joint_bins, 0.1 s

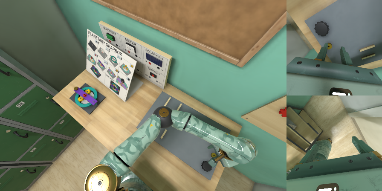R joints 108 66 -71 96 -145 146 152, 505 -404 187, 0 0 -100, 0 -100 0, 110. L joints 101 24 -82 84 127 -119 90, 571 108 71, -2 1 -100, 19 98 0, 40. Torso joints 209. Camera 275 229 776, 18 41 -89, 88 -46 -4

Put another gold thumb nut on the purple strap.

128 128 128 128 128 128 128 255 126 125 127 123 125 130 128 93 128
